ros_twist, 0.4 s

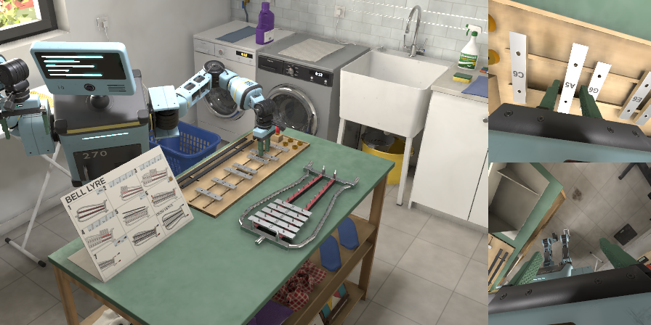R 361 -238 385, 0 0 -100, 0 -100 0, 110. L 120 662 41, 0 1 -100, 60 -80 0, 38. Base. Camera 1956 20 1145, -82 25 -51, 29 96 0

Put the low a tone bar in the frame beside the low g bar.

right_twist: {linear: {x: 0.000, y: 0.000, z: 0.000}, angular: {x: 0.00, y: 0.00, z: 0.00}}
right_gripper: {position: 0.110}
left_twist: {linear: {x: 0.000, y: 0.000, z: -0.020}, angular: {x: 0.00, y: 0.01, z: -0.01}}
left_gripper: {position: 0.038}
cmd_vel: {linear: {x: 0.000, y: 0.000}, angular: {z: 0.000}}
